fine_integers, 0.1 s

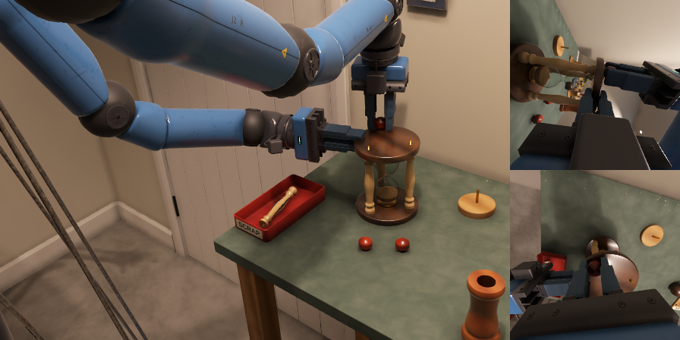R 658 -7 169, 0 0 -100, 54 -84 0, 23. L 608 4 146, 45 -89 0, 0 0 100, 13. Base. Camera -96 -718 718, 46 72 -52, 79 -60 -12
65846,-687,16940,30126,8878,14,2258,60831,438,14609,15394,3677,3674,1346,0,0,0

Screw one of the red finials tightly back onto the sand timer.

65873,-683,16801,30127,8878,9,3758,60855,436,14604,15378,3674,3665,49,8,10,2
